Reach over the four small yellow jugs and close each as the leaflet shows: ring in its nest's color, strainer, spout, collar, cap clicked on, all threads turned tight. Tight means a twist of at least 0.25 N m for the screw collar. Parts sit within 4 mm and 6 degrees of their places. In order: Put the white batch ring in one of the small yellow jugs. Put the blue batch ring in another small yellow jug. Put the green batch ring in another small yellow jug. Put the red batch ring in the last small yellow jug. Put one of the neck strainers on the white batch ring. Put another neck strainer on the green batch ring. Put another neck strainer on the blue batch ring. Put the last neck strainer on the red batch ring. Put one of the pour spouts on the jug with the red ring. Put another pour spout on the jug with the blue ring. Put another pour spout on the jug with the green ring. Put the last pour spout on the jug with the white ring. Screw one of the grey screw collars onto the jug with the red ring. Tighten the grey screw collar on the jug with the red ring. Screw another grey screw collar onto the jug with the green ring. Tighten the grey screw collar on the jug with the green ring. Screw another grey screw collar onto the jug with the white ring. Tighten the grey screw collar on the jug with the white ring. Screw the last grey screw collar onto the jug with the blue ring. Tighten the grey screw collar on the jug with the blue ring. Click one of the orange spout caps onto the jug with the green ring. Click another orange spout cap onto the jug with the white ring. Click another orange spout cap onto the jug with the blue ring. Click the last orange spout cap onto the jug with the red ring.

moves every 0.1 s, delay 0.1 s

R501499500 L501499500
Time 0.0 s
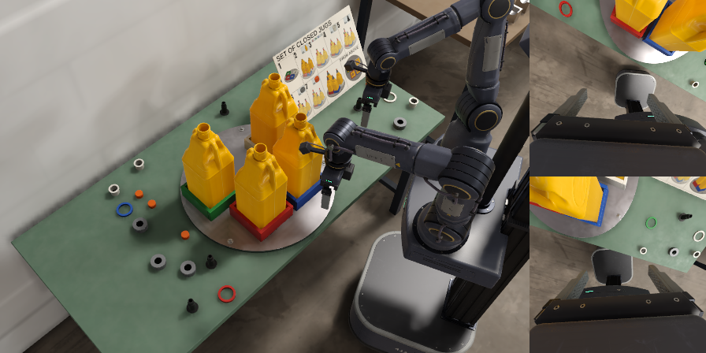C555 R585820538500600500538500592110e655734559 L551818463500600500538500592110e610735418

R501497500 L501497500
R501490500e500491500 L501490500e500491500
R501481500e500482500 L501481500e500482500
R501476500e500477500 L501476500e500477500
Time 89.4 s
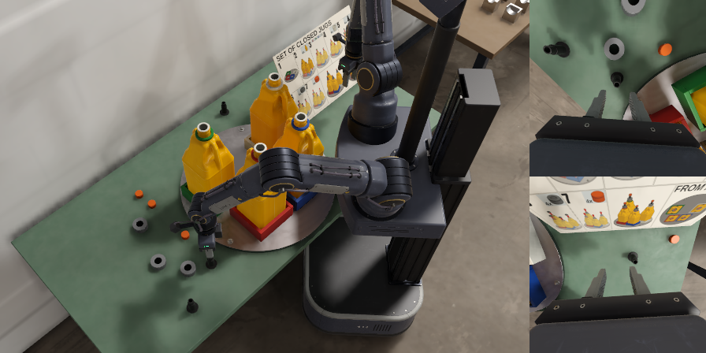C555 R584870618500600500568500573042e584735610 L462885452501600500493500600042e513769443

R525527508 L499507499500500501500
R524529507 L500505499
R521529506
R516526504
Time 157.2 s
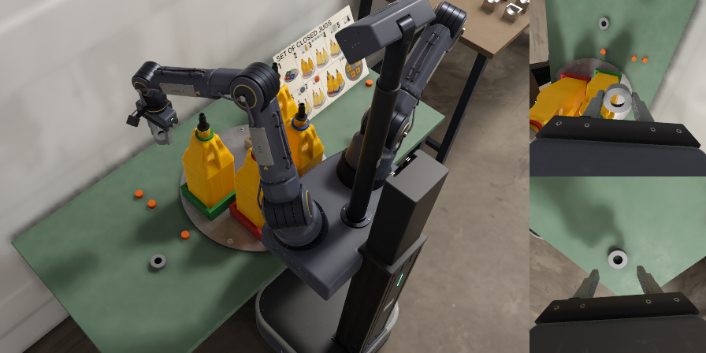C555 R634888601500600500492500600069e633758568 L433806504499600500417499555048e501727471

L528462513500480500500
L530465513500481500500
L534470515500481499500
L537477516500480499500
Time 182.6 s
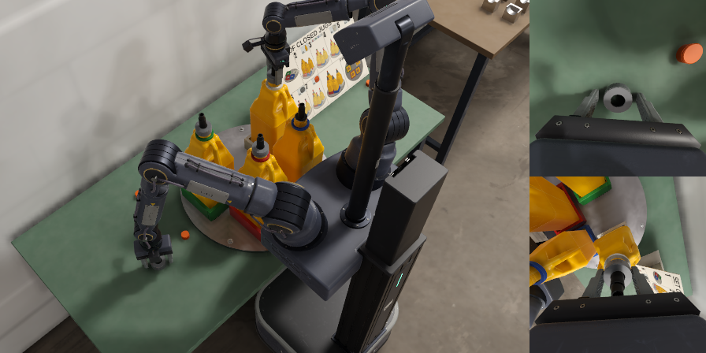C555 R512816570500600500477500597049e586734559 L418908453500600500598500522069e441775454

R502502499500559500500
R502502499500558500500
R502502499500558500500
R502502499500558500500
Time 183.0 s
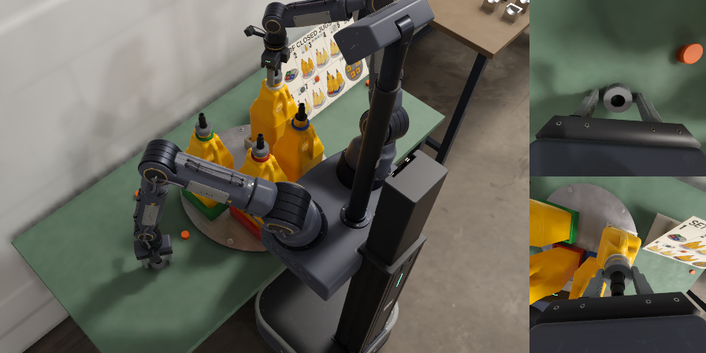C555 R512816570500600500556500583049e585732555 L418908453500600500598500522069e441775454

R502502499500557500500e497497495
R501502499500559500500
R501502499500559500500
R501502499500558500500
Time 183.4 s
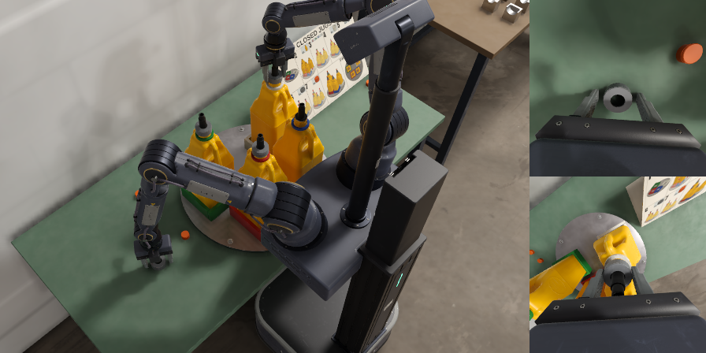C555 R512816570500600500598500517049e583730552 L418908453500600500598500522069e441775454

R501502499500559500500
R501502499500558500500
R501502499500558500500
R501502500500557500500
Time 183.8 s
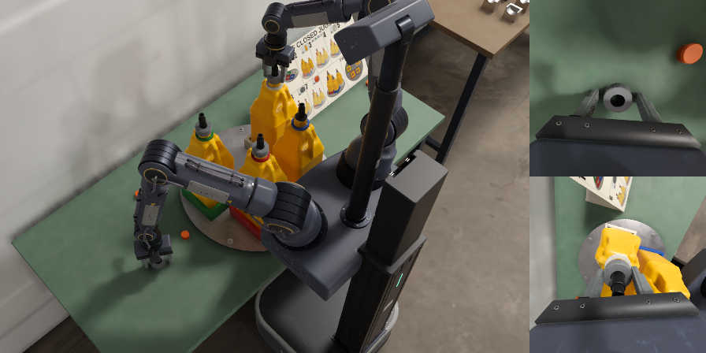C555 R512816570500600500574500432049e582728549 L418908453500600500598500522069e441775454

R501502500500558500500
R501502500500556500500e496499496
R501502500500543500500
R501502500500529500500
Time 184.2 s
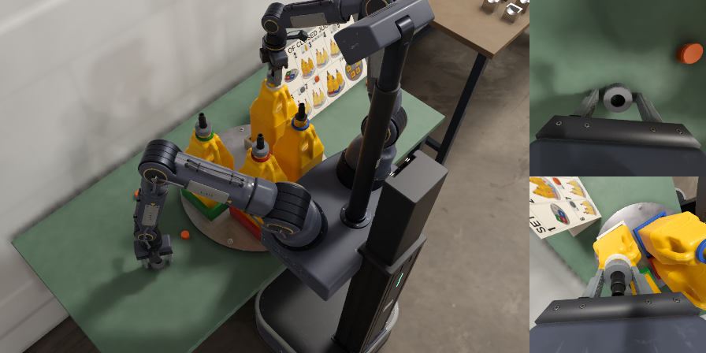C555 R512816570500600500510500400049e580728546 L418908453500600500598500522069e441775454

R501502500500520500500
R501502500500518500500
R501502500500518500500
R502502500500518500500e490496488
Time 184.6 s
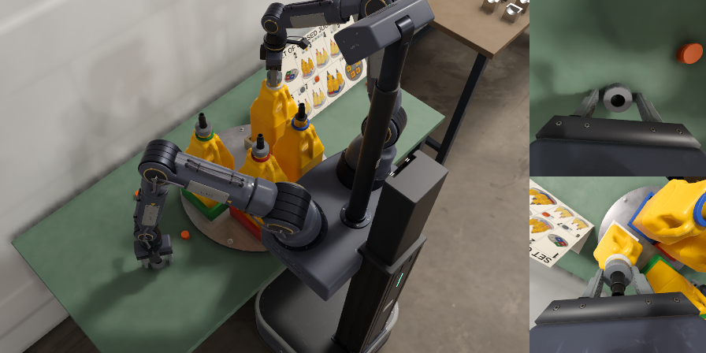C555 R512816570500600500486500401049e580727545 L418908453500600500598500522069e441775454

R502502500500515500500e487494481
hold
hold
hold
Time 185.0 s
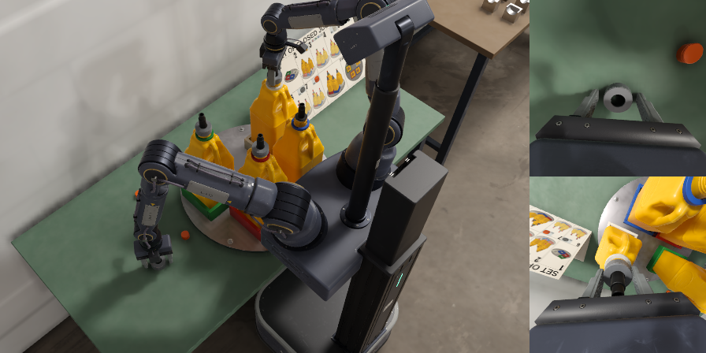C555 R512816570500600500470500405049e577725540 L418908453500600500598500522069e441775454

R501501500500501500513
R501500500500497500500
R501500500500477500500
R502500500500456500500
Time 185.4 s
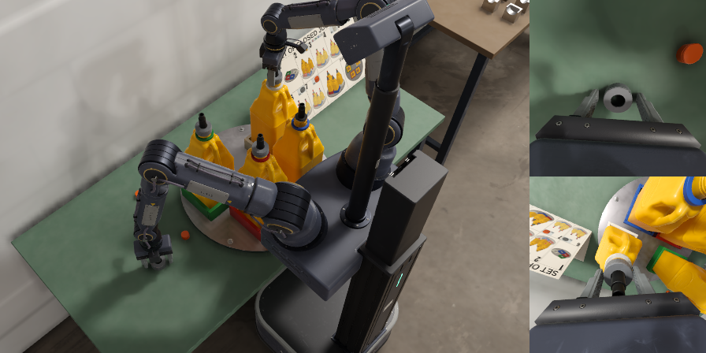C555 R512817570500600500490500400062e577726541 L418908453500600500598500522069e441775454

R502499500500446500500
R502499499500443500500
R501499499500442500500
R502499500500443500500
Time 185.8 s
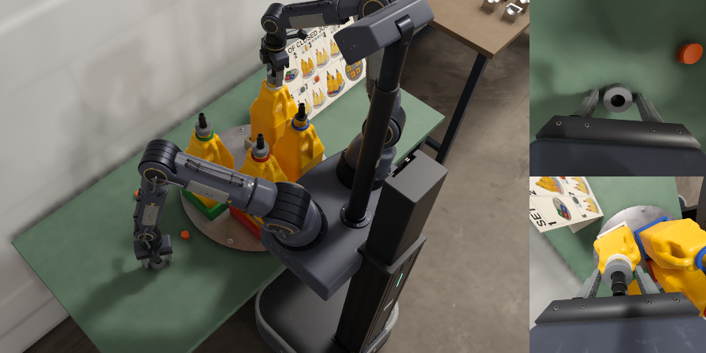C555 R512816570500600500557500418062e579727544 L418908453500600500598500522069e441774454

R501499500500442500500
R501500500500443500500
R501500500500442500500
R502500500499443500500
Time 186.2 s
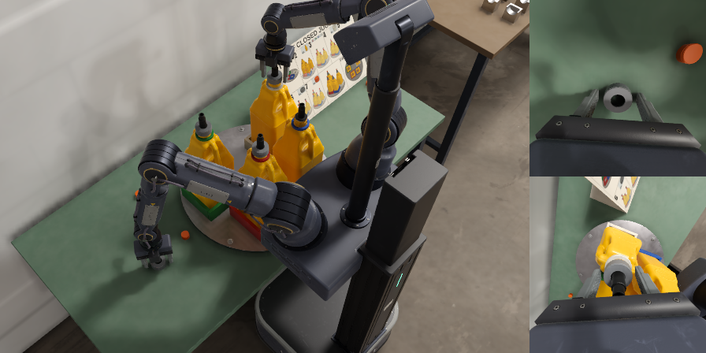C555 R512816570500600500599500486062e581728547 L418908453500600500598500522069e441774454

R501499499499442500500
R501499500500442500500
R501499500500442500500
R502500500500444500500
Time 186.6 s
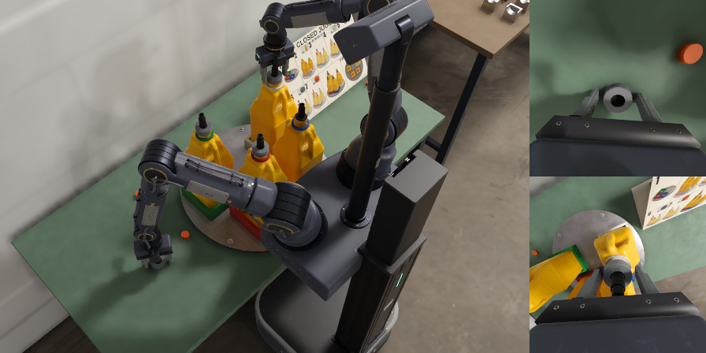C555 R512816570500600500578500563062e582729550 L418908453500600500598500522069e441775454

R501500500500443501500
R501500499500443500500
R501500499500443500500
R501499499500443500500
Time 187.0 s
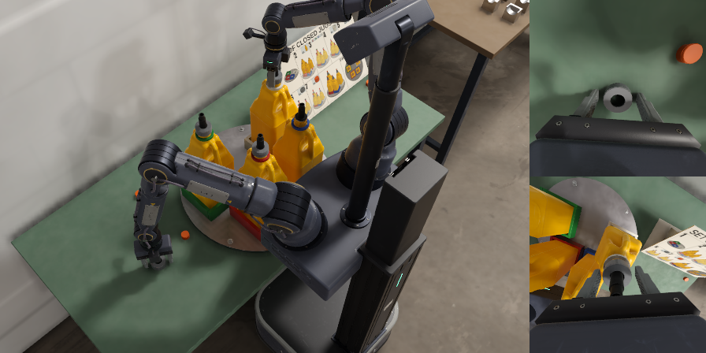C555 R512816570500600500508500600062e583730553 L418908453500600500598500522069e441775454

R502499500500441500500
R502500500500443500500
R501500500500442500500e504507512
R501500500500443500500
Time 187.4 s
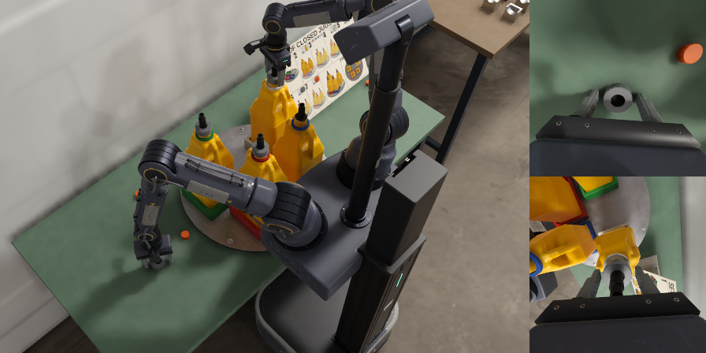C555 R512816570500600500432500573062e585733556 L418908453500600500598500522069e441774454

R501499500500443500500
R501499499500443500500
R501499499500442501500
R502500500500442501500
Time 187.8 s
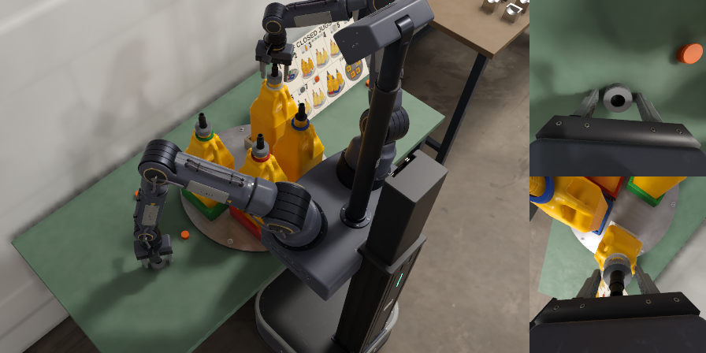C555 R512816570500600500400500500062e586735560 L418908453500600500598500522069e441775454

R502500500500443500500
R501500499500444500500
R501499500500443500500
R501499500500444500500e503511514
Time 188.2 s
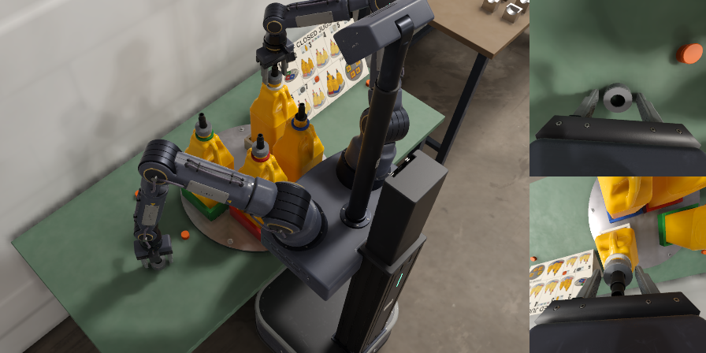C555 R512816570500600500431500427062e588738564 L418908453500600500598500522069e441775454

R501499500500456500500
R501500500500470500500
R501500499500477500500
R501500499500478500500e502516516
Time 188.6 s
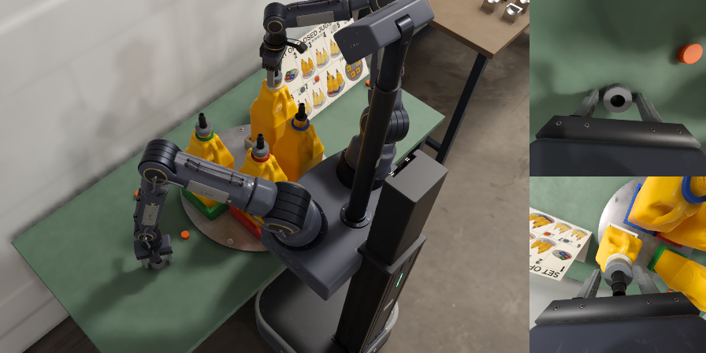C555 R512816570500600500476500403062e588741568 L418908453500600500598500522069e441774454

R501500499500478500500e504537534
R502500501500485500500e504538533
hold
R501499499
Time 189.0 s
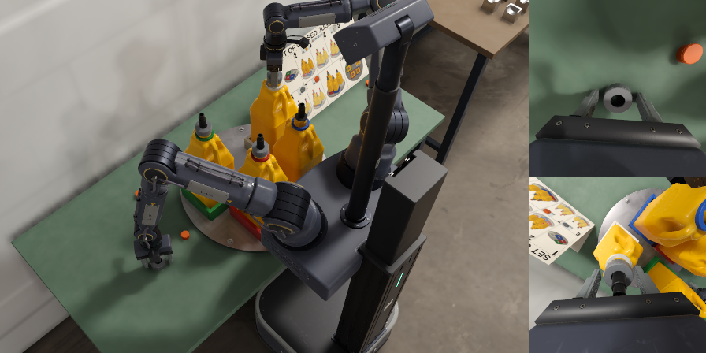C555 R512817571500600500497500400062e590752578 L418908453500600500598500522069e441775454

hold
hold
hold
R501499500500500501460
R501499500500500501460
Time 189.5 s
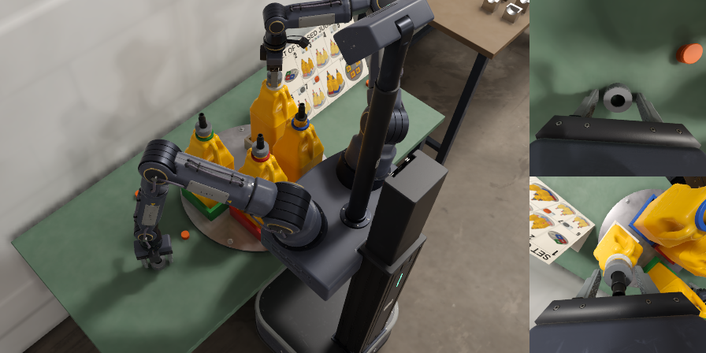C555 R512816570500600500497500400062e590752578 L418908453500600500598500522069e441775454

R502499499500500500460
R501500499
hold
R501500500500500500460
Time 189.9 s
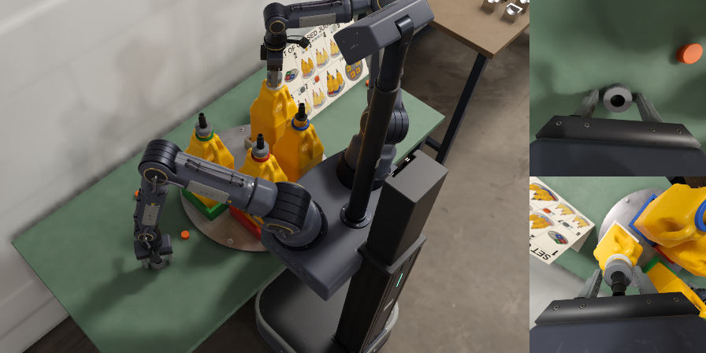C555 R512816570500600500497500400049e590752578 L418908453500600500598500522069e441775454

R501500500500500500490
R501500500500500500490
R501500500500509500490
R502500500500530500500
R502501500500548500500
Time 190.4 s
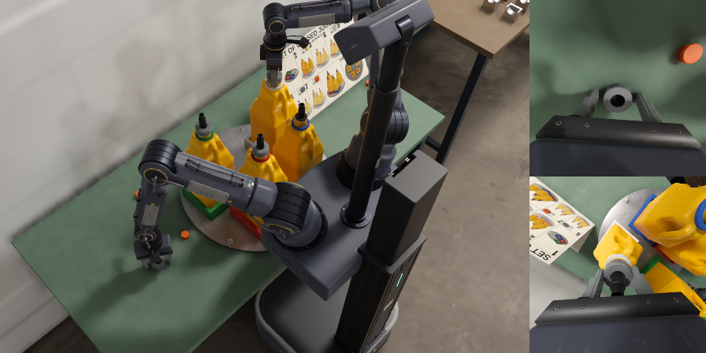C555 R512816570500600500488500401049e590750576 L418908453500600500598500522069e441775454

R501501500500555500500e499488490
R501501500500557500500
R501501500500558500500
R501501500500558500500
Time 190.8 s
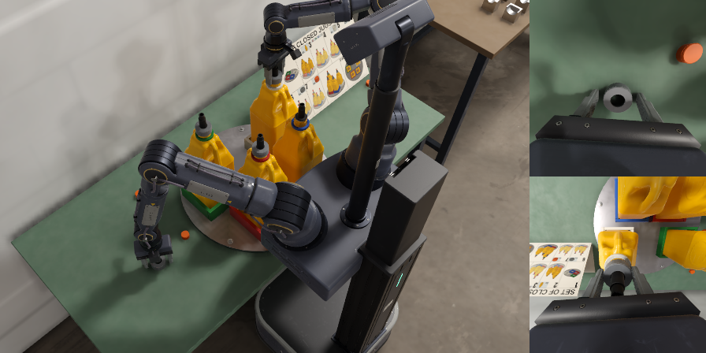C555 R512816570500600500421500438049e589745571 L418908453500600500598500522069e441775454

R501501500500557500500
R502501500500557500500e497491491
R502501500500557500500
R502501500500558500500
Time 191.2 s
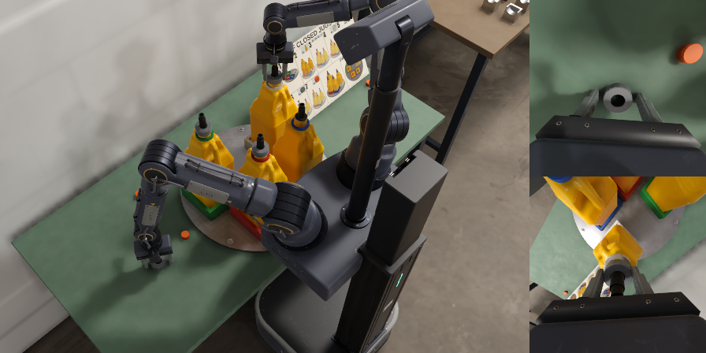C555 R512817570500600500401500515049e588740567 L418908453500600500598500522069e441775454

R501501500500559500500
R501501500500557500500
R501501500500558500500
R502501500500557500500e496495493
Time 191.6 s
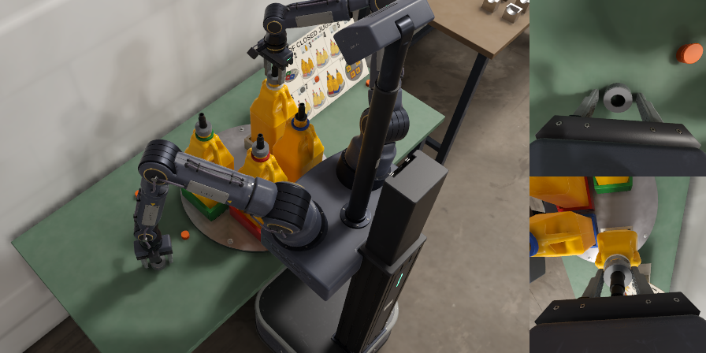C555 R512817570500600500444500583049e587736562 L418908453500600500598500522069e441775454

R502501500500557500500
R502501500500557500500
R502501500500559500500
R502501499500559500500
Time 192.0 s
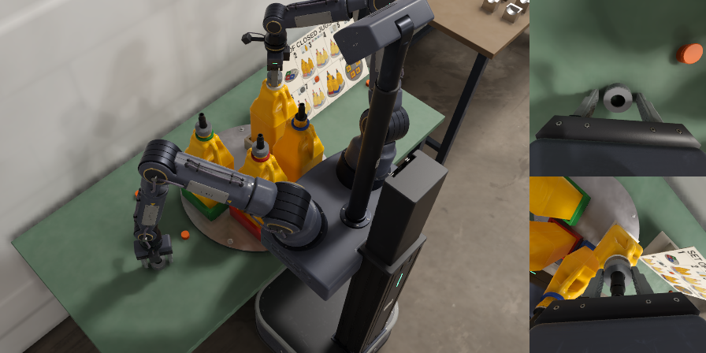C555 R512817570500600500522500597049e586733558 L418908453500600500598500522069e441775454

R502501499500557500500
R501501499500557499500
R501501500500558500500
R502501500500559500500e496497495
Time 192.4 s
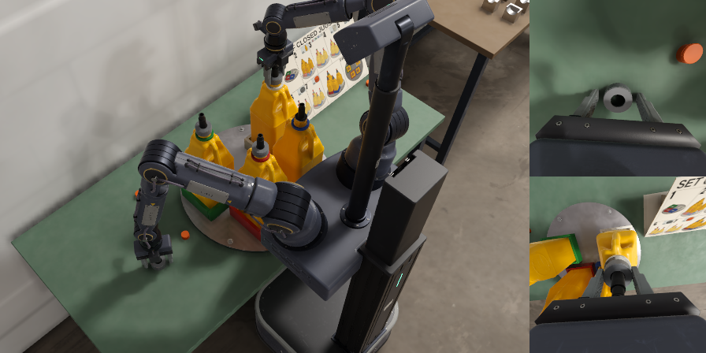C555 R512817570500600500587500550049e584731554 L418908453500600500598500522069e441775454

R502501499500557500500
R502501499500558500500
R502501499500557500500
R501501499500558500500
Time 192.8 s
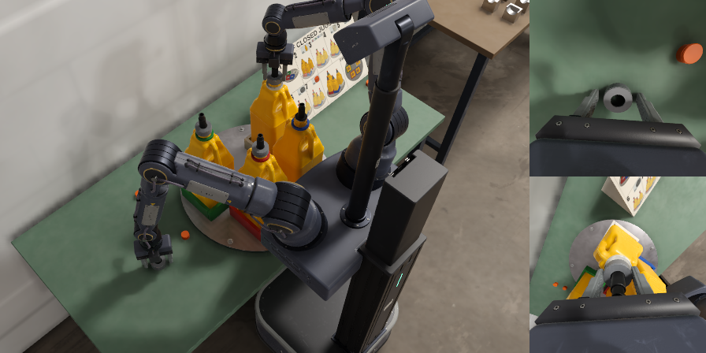C555 R512817570500600500596500471049e583729551 L418908453500600500598500522069e441775454

R501501499500558500500
R501501499500557500500
R501501499500557500500
R501501499500552500500
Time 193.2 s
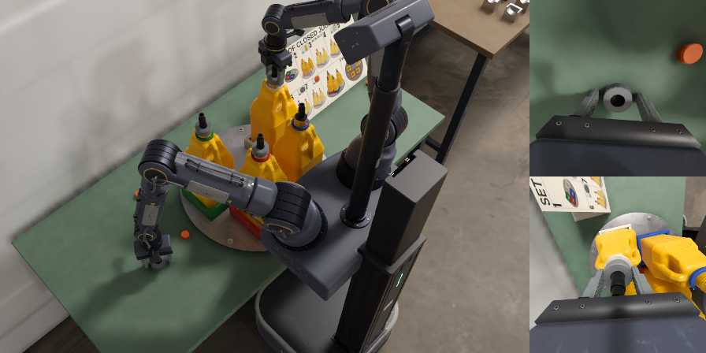C555 R512817570500600500534500406049e581728547 L418908453500600500598500522069e441775454

R501501500500537500500
R501501500500524500500e499501501
R501501500500519500500
R502501500500519500500
